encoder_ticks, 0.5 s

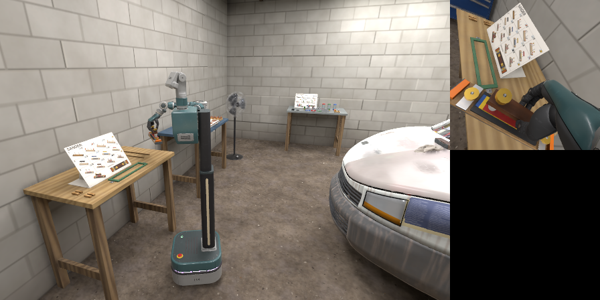R joints 88 118 -85 122 105 -58 -19, 331 -423 250, -1 1 -100, 94 35 0, 22, tips 14 27 124, 23 64 126, 6 64 125, -10 43 56, -22 42 51. Torso joints 784. Base. Camera -72 1623 768, -9 -94 -33, -99 10 0
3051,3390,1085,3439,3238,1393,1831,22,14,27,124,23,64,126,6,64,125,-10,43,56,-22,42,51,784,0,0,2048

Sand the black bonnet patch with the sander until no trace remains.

3051,3390,1089,3439,3240,1389,1832,7,17,58,112,21,46,119,5,49,119,-10,43,55,-21,41,52,785,-9,-8,2047
